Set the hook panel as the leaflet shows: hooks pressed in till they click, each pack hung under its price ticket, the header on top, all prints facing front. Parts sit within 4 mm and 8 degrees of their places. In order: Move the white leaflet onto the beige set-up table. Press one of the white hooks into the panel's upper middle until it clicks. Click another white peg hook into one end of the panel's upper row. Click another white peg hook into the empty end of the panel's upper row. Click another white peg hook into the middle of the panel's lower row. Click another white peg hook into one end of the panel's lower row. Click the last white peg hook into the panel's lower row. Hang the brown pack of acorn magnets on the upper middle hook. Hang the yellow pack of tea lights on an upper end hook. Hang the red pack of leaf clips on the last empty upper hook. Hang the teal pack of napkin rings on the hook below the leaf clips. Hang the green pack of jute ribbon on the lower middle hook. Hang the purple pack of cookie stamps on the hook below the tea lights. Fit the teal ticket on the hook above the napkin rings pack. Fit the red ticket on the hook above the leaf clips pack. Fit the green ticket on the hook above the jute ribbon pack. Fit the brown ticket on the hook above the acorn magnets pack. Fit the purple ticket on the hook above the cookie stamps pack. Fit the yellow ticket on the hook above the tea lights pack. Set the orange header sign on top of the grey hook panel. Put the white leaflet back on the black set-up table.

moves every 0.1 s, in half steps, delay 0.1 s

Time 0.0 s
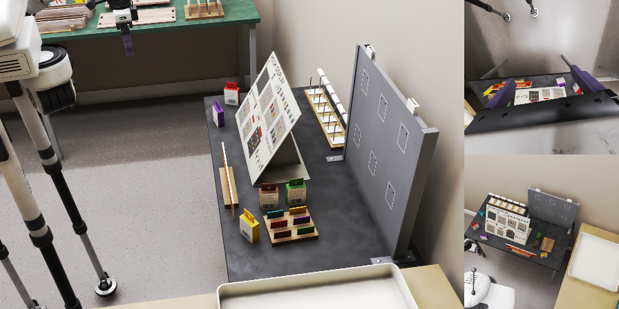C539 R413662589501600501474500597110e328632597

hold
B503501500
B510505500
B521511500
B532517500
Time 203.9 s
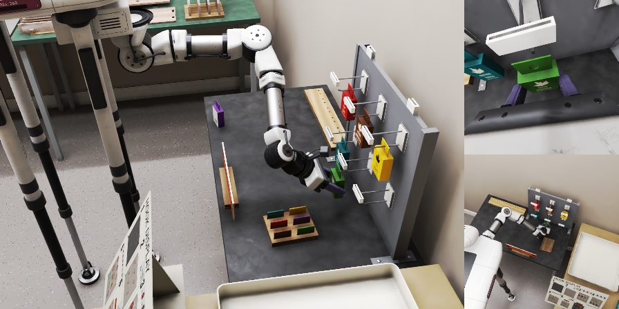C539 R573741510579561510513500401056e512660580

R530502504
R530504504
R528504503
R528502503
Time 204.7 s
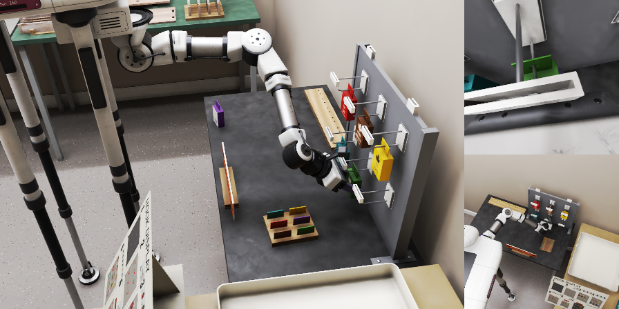C539 R584743511579561510513500401056e512662579

hold
hold
R500500500
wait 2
R500500500500500500524
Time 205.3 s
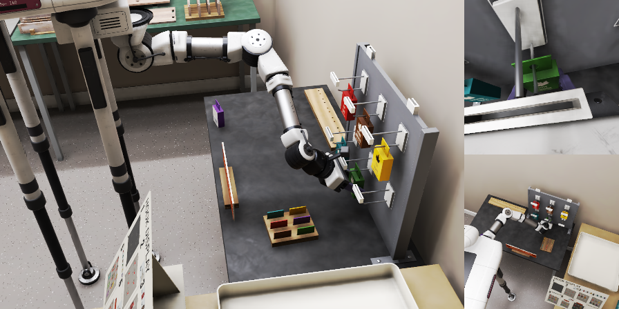C539 R585743511579561510513500401056e512662579

hold
hold
hold
hold
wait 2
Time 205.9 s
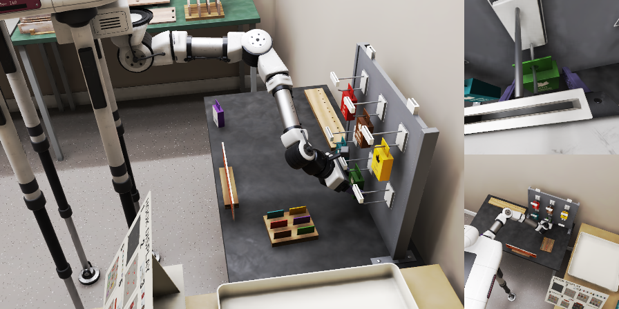C539 R585743511579561510513500401080e512662579

hold
R494496498
R484488497
R468476496
R453462495
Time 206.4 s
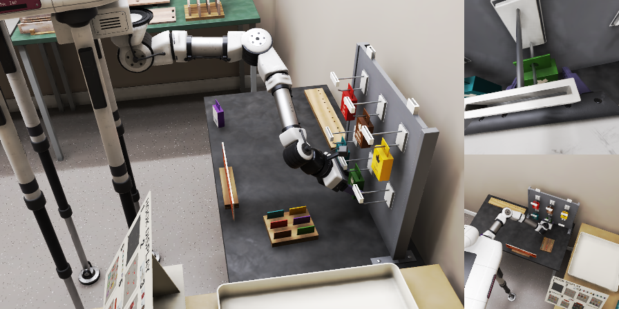C539 R582741511579561510513500401080e512661580

R449460496501504503500
R455466496503508505500e498458512
R465478497508514509500e497464514
R476486496511522512500e497468516
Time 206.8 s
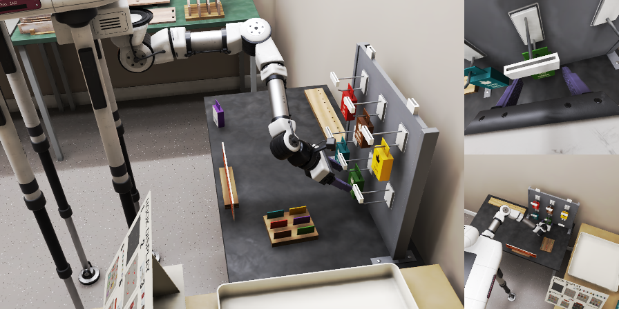C539 R573734510577563507507502400080e512653583

R482490498513528517500e496466520
R482492498515530520500
R480492497515532520500
R477492499515532520500
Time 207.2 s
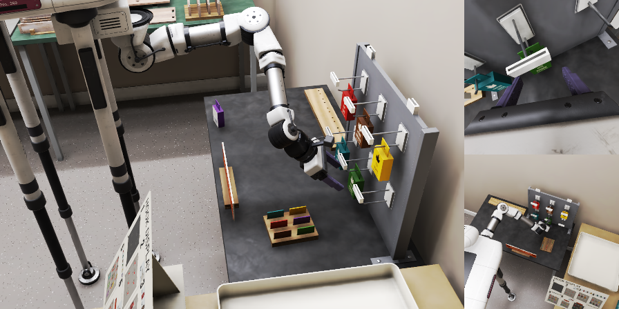C539 R569732509570572498486512402080e511647587

R478492501515534520500
R478492503515534520500
R479494506515534520500
R477496505515532520500
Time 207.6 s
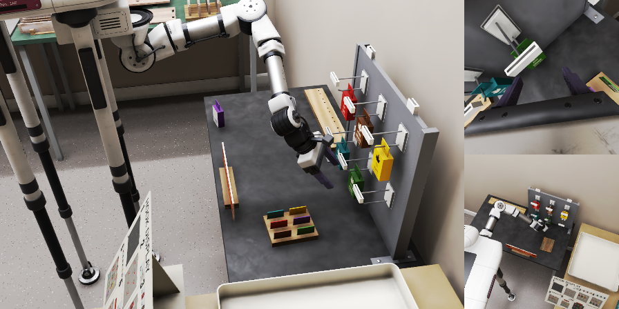C539 R564730510558581491461518410080e509640591

R476498509515532520500
R477498511513534519500
R475498517512534521500
R476500522512534521500
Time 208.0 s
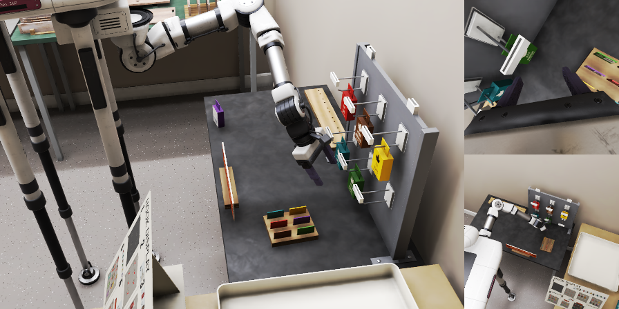C539 R559730512544589487439520423080e507636595

R476504528510534520500
R475510536508536520500
R473516548506536521500
R473522563501534522500
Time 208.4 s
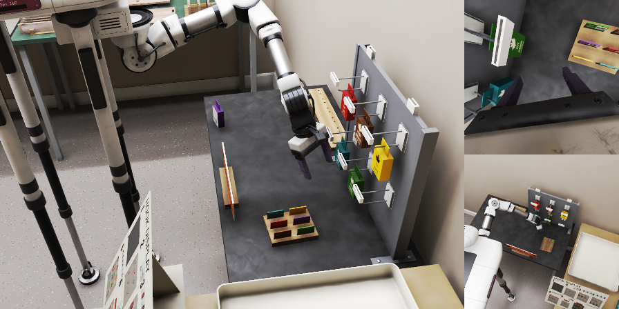C539 R554732519528595484420514442080e505636603

R472526579494532519500
R471528594485532512500
R472526602478530508500
R472522604473530504500
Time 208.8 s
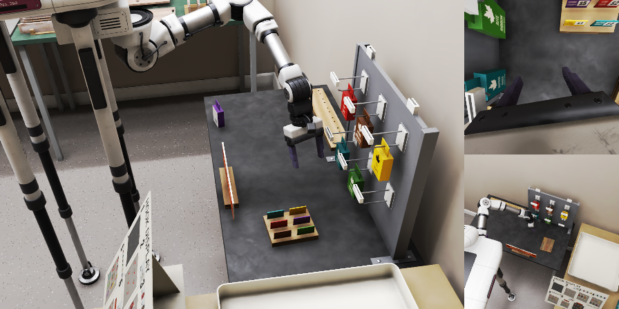C539 R549737537514595471408502461080e497643624

R474518603470528501500
R473514601469528498500
R475512599467526497500
R476510597468524496500
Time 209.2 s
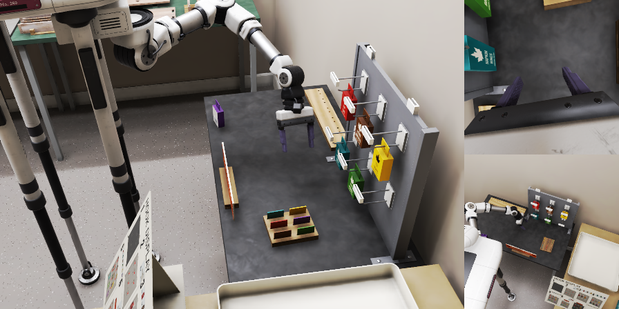C539 R543740558508586450402497479080e478659647

R477510596466524495500
R475508595466524495500
R475506593466522495500
R477504587468520494500
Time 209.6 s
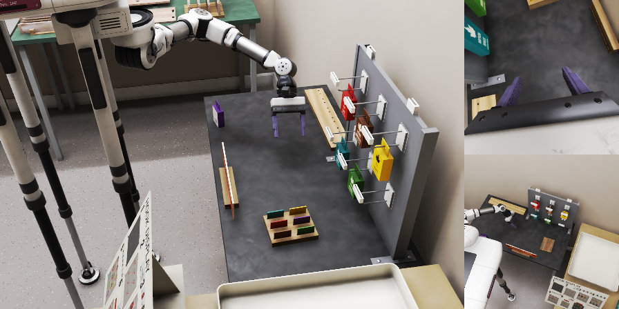C539 R538741578501572431400497495080e459677657

R483504570475518494500
R488504549482512496500
R493502527490506499500
hold
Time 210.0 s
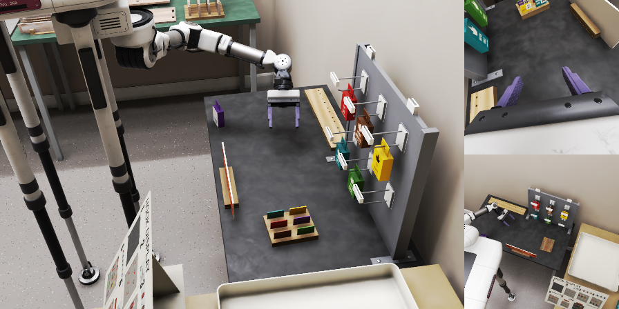C539 R535742589497561421400501504080e452686657

R499500502500502500500
hold
hold
hold
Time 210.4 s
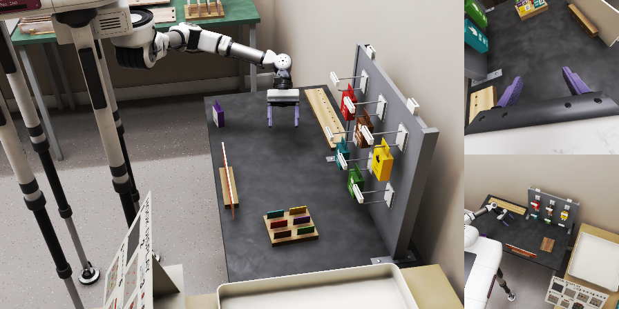C539 R535742589497561421400501505080e452686657

R500490500e502488501
R500478500e502474501
R500468500e500464500
R500472500e501472498
Re498486499
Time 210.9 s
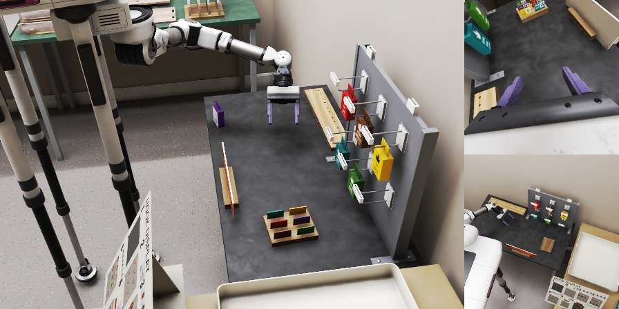C539 R535737589497561421400501505080e452680657

hold
hold
hold
hold
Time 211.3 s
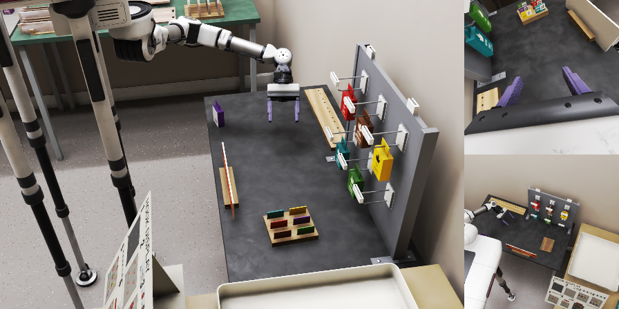C539 R535736589497561421400501505080e452680657

hold
B496497500
B485490500
B471482500
B460476500
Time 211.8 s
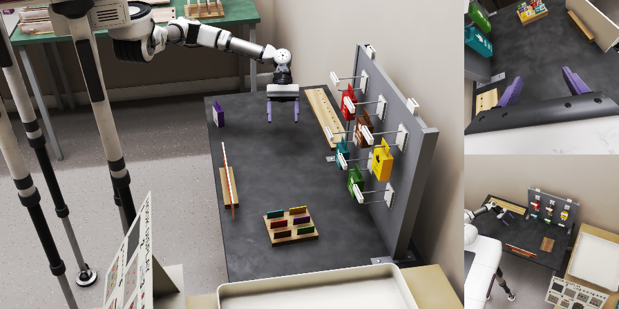C539 R533737587496561421400501505080e448680652

B458474500
B464477501
B476485501
hold
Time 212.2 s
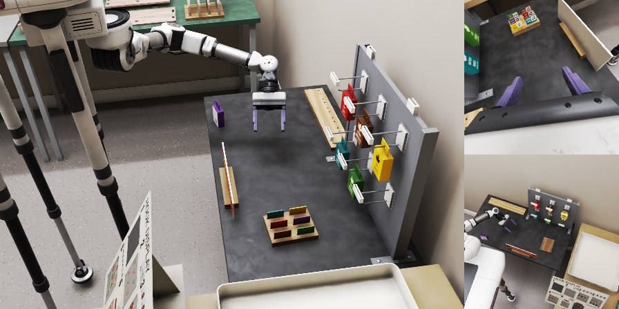C539 R520736573497562421400501505080e436680640

hold
hold
hold
R499498497
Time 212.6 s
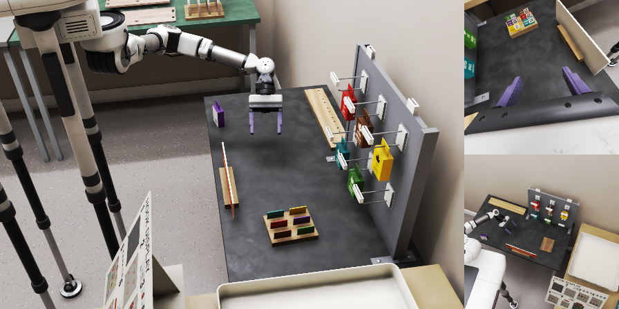C539 R519737573497561421400501505080e436680640

hold
hold
hold
hold
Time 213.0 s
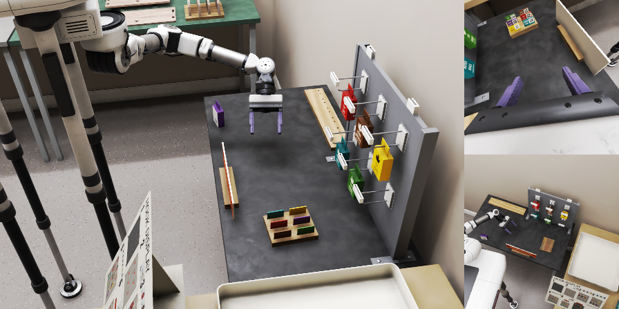C539 R519736572497561421400501505080e436680640

R491494508503502499500
R481488519505504497500
R464476539509508497500
R447468556514512496500
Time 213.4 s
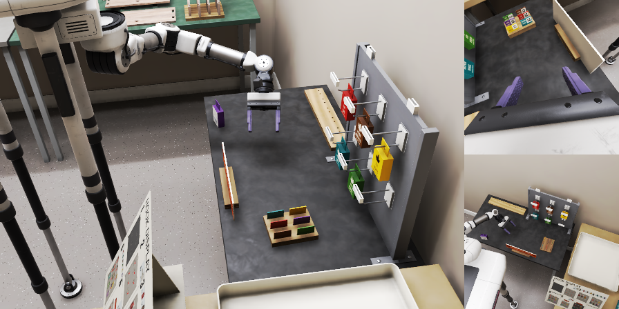C539 R516734576495564423400502507080e433677642

R436464571516520497500
R434470583513528498500
R440480585509536499500
R449492584506538502500
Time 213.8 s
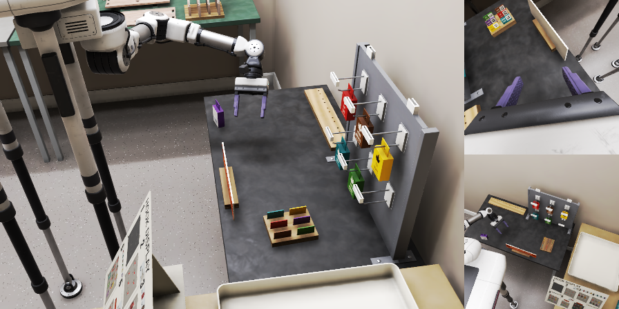C539 R503728592484571432403503525080e425668646

R459502577503540505500
R468508571500540506500
R475516563496540507500
R480520561496540507500
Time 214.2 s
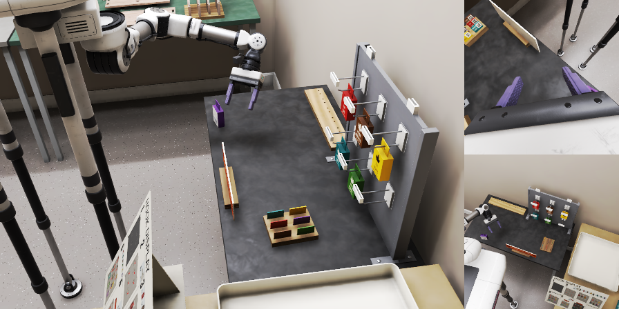C539 R495729606465571439413500550080e428667645

R485526558495540509500e554502482
R490528556493540508500e564494479
R492530554492538510500e570490475
R495532553492538510500e572490469
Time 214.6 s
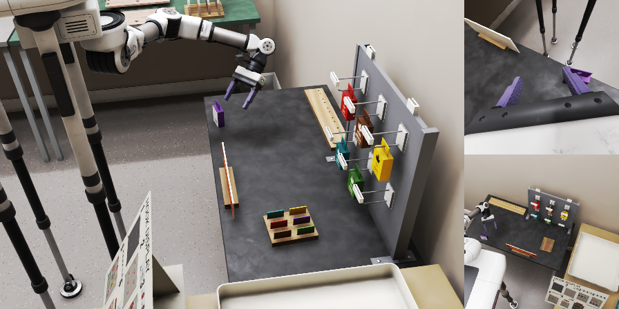C539 R493735618445565448430499571080e440666642

R497532552492538510500e573500463
R498532550492538510500e568512460
R496532549492538510500e563520458
R496532545492534510500e564512454
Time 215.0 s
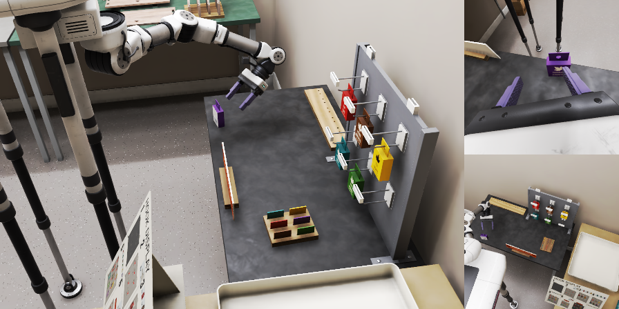C539 R492741628429558460451499587080e454668634

R487532534493528508500
R477532518496520505500
R471530505499512502500
R473522497500506500500
